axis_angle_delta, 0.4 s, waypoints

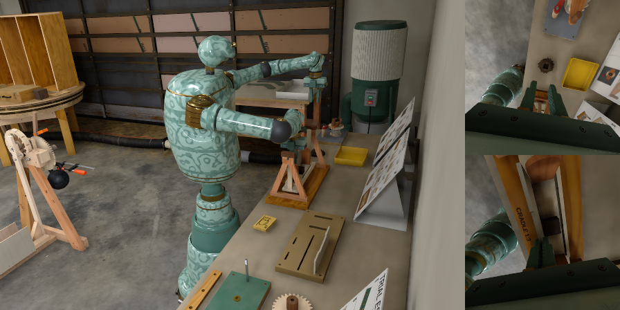R 399 14 127, 1 -1 -100, 96 -28 1, 4. L 500 410 305, 0 0 -100, 96 -28 0, 24. Base. Camera 438 -1552 872, -19 89 -41, 98 17 -7

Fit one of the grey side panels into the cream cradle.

right position: 0.1 0.1 -1.5; rotation: 0.01 0.14 -0.99 0.5; gripper: 0.0
left position: 0.0 0.0 0.0; rotation: -0.73 -0.28 -0.63 0.1
base: 0.0 0.0 0.0
